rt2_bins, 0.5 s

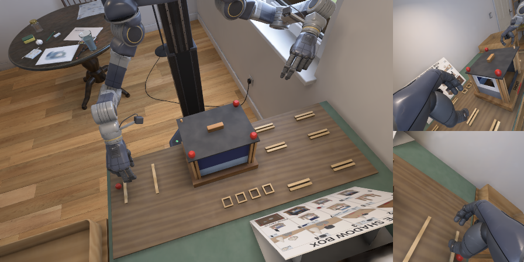R 520 -343 998, 0 0 -100, 99 -10 0, 38, tips 14 21 124, 24 73 125, 7 73 125, -10 40 66, -21 39 60. L 414 297 1156, 13 -39 -91, -76 55 -35, 38, tips 15 -20 124, 24 -73 125, 6 -74 126, -10 -40 66, -22 -39 60. Base. Camera 953 -127 1708, -59 7 -80, 27 95 -12

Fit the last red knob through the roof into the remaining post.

0 111 61 75 128 128 101 155 128 128 128 128 128 128 128 128 128 128 128 128 128 128 128 128 128 128 128 128 128 153 128 128 128 128 128 128 128 128 128 128 128 128 128 128 128 128 128 128
